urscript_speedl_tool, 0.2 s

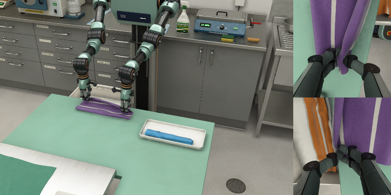R -338 1012 1532, 5 100 6, -29 7 -95, 0, tips 0 -6 144, 12 2 147, -12 2 146. L -105 1010 1415, -5 100 -2, 29 3 96, 0, tips 0 7 146, 12 -3 147, -12 -5 148. Base. Camera 1884, 1 55 84, 100 -1 0

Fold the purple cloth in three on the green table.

speedl(in_tool([0.001, -0.005, 0.000, -0.02, 0.00, 0.00]), a=5) # right
rq_move(255) # right
set_thumb([0.000, -0.075, 0.038]) # right
set_index([0.000, 0.075, 0.030]) # right
set_middle([0.000, 0.070, 0.026]) # right
speedl(in_tool([-0.002, 0.004, -0.001, 0.00, 0.00, 0.00]), a=5) # left
rq_move(255) # left
set_thumb([0.000, 0.093, 0.048]) # left
set_index([0.000, -0.093, 0.036]) # left
set_middle([0.000, -0.090, 0.035]) # left
set_base([0.000, 0.000, 0.00])
